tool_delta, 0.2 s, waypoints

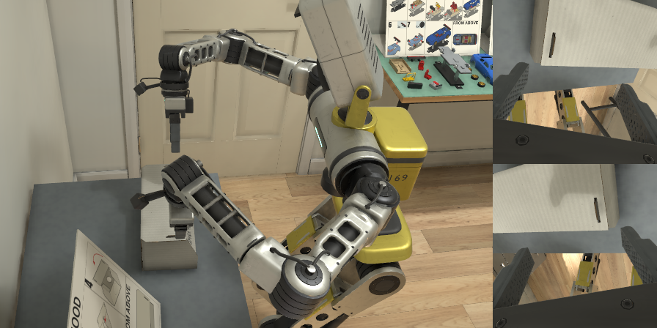R -102 871 1073, 5 91 -42, -12 42 90, 90. L -69 872 834, -6 91 42, -12 -42 90, 90. Base. Camera 1068, 6 65 76, 100 -9 0

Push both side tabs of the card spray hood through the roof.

R497499496500499500500 L497501496500499500500 B500500500
